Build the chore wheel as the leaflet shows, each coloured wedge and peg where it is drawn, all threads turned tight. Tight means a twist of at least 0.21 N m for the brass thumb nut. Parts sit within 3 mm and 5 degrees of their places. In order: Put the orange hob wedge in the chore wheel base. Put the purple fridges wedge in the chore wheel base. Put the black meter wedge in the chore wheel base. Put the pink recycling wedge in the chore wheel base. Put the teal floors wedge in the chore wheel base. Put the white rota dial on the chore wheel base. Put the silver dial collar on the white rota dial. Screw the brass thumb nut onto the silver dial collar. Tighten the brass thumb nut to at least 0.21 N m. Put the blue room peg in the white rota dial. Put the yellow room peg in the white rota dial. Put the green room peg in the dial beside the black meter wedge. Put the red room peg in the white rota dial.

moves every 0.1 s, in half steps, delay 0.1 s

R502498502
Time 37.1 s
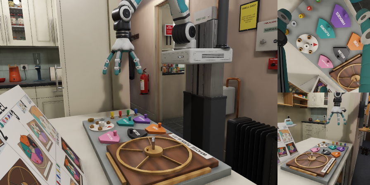C509 R484507471500600500536500407158t500410647i585472647m553573647r447573647l415472647e542376520

B500502500
B499509501
B498517502
B497526502
B495534503
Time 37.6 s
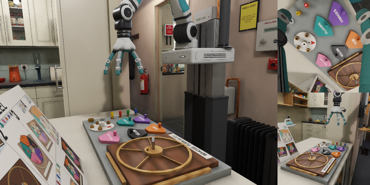C509 R487507466500600500536500407158t500410647i585472647m553573647r447573647l415472647e544376517

B494540504
B494545505
B494549505
B493553505
B493555505
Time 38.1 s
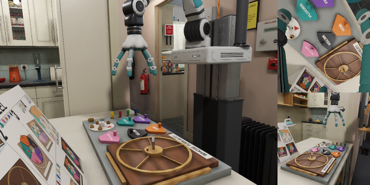C509 R500507443500600500537500407158t500410647i585472647m553573647r447573647l415472647e555376496

B493555505
R500498504 B493553505
B493551505
B494548505
B495543504
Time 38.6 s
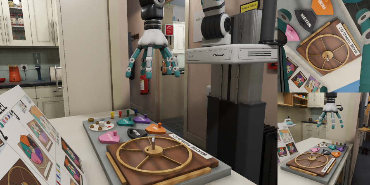C509 R516507415500600500539500408158t500410647i585472647m553573647r447573647l415472647e570376469

B496536504
B496529503
B497521502
B498513501
hold
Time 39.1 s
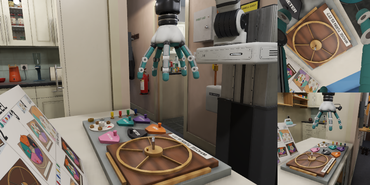C509 R526507400500600500540500408158t500410647i585472647m553573647r447573647l415472647e580376452

hold
B500500500
Ri502499499l498499499
Ri510497495l490497495
Ri519494489l481494489
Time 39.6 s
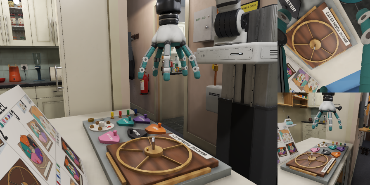C509 R526507399500600500540500408158t500410647i586472646m553573647r447573647l414472646e581376451

Ri518494489l482494489
Ri516495489l484495489
Ri512496490l488496490
Ri507498494l493498494
Ri505499496l495499496
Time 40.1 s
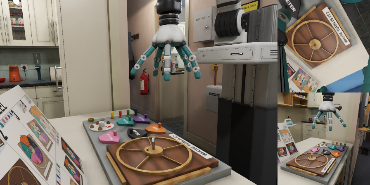C509 R526507399500600500540500408158t500410647i609464632m553573647r447573647l391464632e581376451

hold
R502498506500498500500t500504500m498497500r502497500
R500498512500494500500t500507500m496494500r504494500
R500498520498490500500t500510500m494492500r506492500
R500498526498488500500t500510500m494491500r506491500
R498498532500484500500t500509500m494491500r506491500
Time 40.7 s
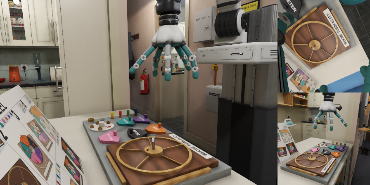C509 R526507401500600500544500410150t500417647i613464629m549567647r451567647l387464629e581376452

R498498540500478500500t500507500m494491500r506491500
R498498546500474500500t500505500m493491500r507491500
R498498552500470502500t500505500m493491500r507491500
R498498560500466502500t500506500m493491500r507491500
R498498566500464500500t500507500m493491500r507491500
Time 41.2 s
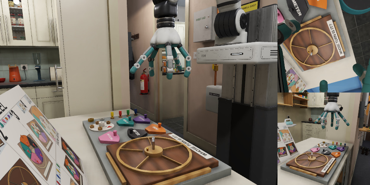C509 R525507412500600500563500422120t500429647i613464629m539554647r461554647l387464629e583374457

R496502566500462500500t500508500m493491500r507491500
R496512566502462500500t500509500m493491500r507491500
R496524562502466500500t500509500m493490500r507491500
R498536556500470500500t500509500m493490500r507490500
R498546546500474500500t500508500m493490500r507490500
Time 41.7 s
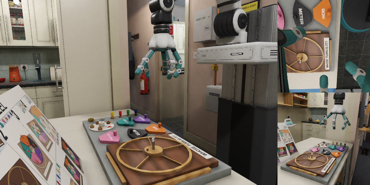C509 R524510429500600500586500449090t500441647i613464629m529541647r471541647l387464629e583372463

R498554538500478502500t500509500m493490500r507490500
R500558530500484502500t500510500m493490500r507490500
R500560526502488500500t500511500m493490500r507490500
R500562520502490500500t500511499m493490499r507490499
R500562516500492502500t500511499m496495499r504495499
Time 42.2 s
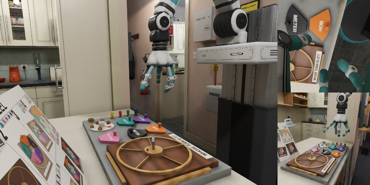C509 R523526438501600500594499466058t500455647i613464629m519526647r481527647l387464629e572377461

R500560512498494502500t500512500m497496500r503496500
R502560510500494500500t500512500m499498500
R502556508m500499500r500499500
R502548506500498502500t500507496i498500502m495493496r505493496l502500502
R502542506t500501500i500499500m499500500r500499500l500499500
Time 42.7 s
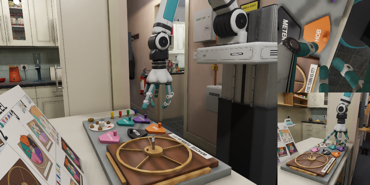C509 R523543441501600500596499472036t500472647i613464629m515520647r485520647l387464629e559386457

R502538504t500501500
R500532504t500506498i499500501m497496498r503496498l501500501
R500524502t500516492i495502504m492489493r508489493l505502504
R500518502t500500501i500501500m501501500r499502500l500501500
R502514502t500499501i500500499m501500500r500501500l500500499
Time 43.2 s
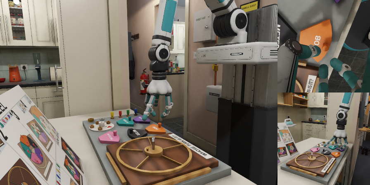C509 R523553442500600500596500472020t500481643i611464630m510514644r489514644l389463630e552393454

Rt500491505i503499497m506508504r495508504l497499497
R502502502
Rt500497502m503504502
hold
hold
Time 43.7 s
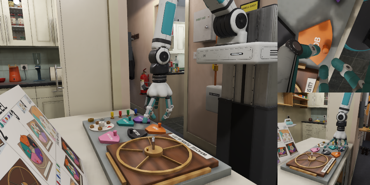C509 R523555442500600500596500472031t500476646i612464629m514519646r487519646l388464629e550395453

hold
hold
R502496504
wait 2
R502502504
R502514506t500504500m498498500r501498500
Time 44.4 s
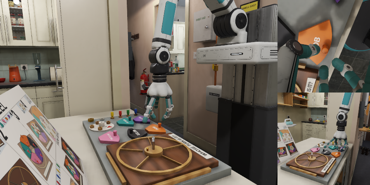C509 R523555442500600500596500472032t500476646i612463629m514519646r486519646l388463629e550395453

R502528508t500505500m498497500r502497500
R500536508
R500534504t500505500m498497500r502497500
R502520502t500505500m498497500r502497500
Rm498497500r502497500
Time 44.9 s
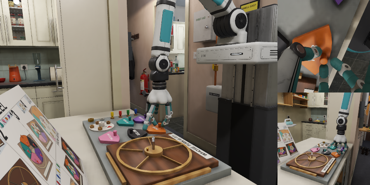C509 R523563443500600500596500472023t500482647i612463629m512516646r488516646l388463629e545401452

Rt500505500m497497500r502496500
Rt500505500m497496500r502496500
Rt500505500r503496500
Rt500505500m497496500r503496500
Rt500500499m497496500r501500500
